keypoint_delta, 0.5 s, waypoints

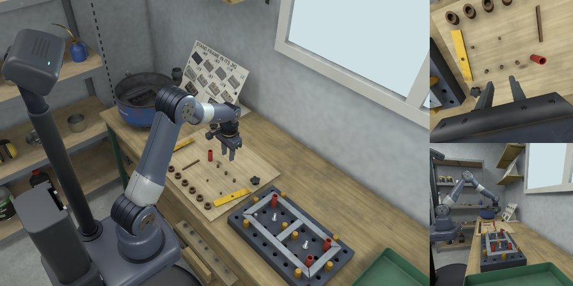R 60 1039 1033, 0 100 -1, -63 1 77, 35. Base. Camera 1169, 0 68 73, 100 -1 0

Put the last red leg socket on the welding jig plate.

R431521576499500502499499502 B500500500
